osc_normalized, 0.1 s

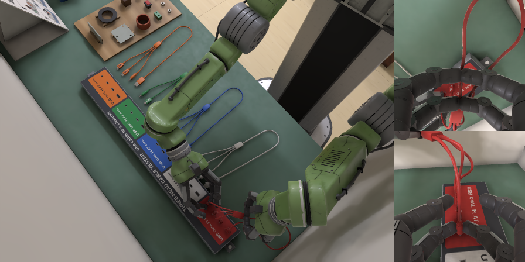R 608 -24 64, 28 85 -45, 95 -30 2, 29, tips 18 -14 147, 18 32 148, -18 10 146, -18 -10 145. L 582 79 122, 9 -15 -98, 86 52 0, 0, tips 18 7 132, 18 -4 132, -18 -6 132, -18 6 132. Base. Camera 782 -5 980, -32 -17 -93, -61 79 6

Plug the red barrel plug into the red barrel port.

[0.000, 0.000, 0.000, 0.000, 0.000, 0.000, 0.84, 0.000, 0.000, 0.000, 0.000, -0.024, -0.005, 0.000, 0.000, 0.000, 0.000, 0.000, 0.000, 0.000, 0.000, 0.000, 0.000, 0.000, 0.000, 1.00, 0.000, 0.000, 0.000, 0.000, 0.000, 0.000, 0.000, 0.000, 0.000, 0.000, 0.000, 0.000, 0.000, 0.000, 0.000]
